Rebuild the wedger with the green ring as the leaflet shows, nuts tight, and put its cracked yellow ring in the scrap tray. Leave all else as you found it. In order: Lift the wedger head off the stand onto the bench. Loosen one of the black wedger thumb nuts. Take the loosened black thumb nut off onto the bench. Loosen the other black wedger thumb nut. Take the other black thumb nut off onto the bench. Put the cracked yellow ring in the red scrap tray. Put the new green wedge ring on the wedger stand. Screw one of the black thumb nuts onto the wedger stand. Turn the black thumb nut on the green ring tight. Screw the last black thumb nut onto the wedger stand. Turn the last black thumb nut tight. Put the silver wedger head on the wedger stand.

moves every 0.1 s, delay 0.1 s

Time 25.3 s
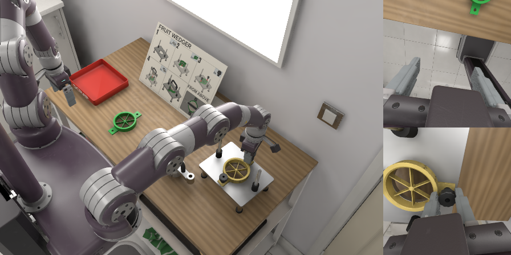C551 R554781441500600500528500596031e510684403 L381746487500600500569500428094e383623461

R500499498500445500500
R500499498500445500500
R500499498500449500514
R500499498500468500500
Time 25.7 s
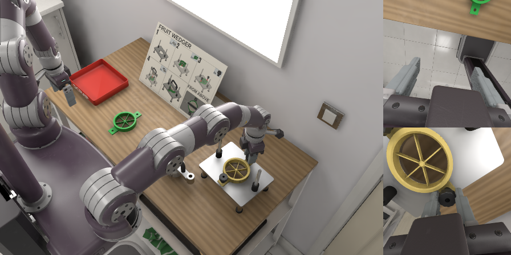C551 R554781441500600500461500592045e510684403 L381746487500600500569500428094e383623461

hold
R500499499500498499500
hold
R499499499
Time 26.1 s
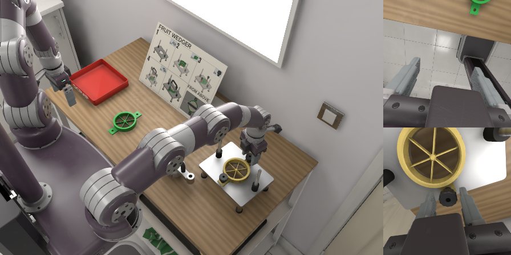C551 R554781441501600500451500587045e510684403 L381745487500600500569500428094e383623461

hold
hold
R500499499500522500500
R500499499500545500500
R499499499500555500500
